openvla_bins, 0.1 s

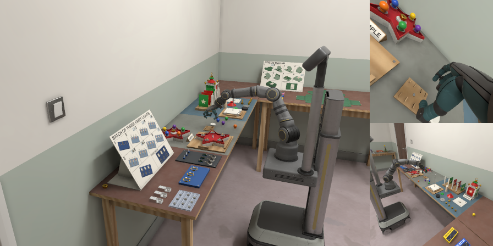R 180 -28 2194, 1 93 36, -92 -14 37, 31, tips 13 9 94, 13 69 94, 5 37 62. Base. Camera 1640, -1 -93 -37

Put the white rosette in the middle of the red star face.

132 127 144 128 130 129 100 128 124 126 128 130 125 128 128 130 128 128 128
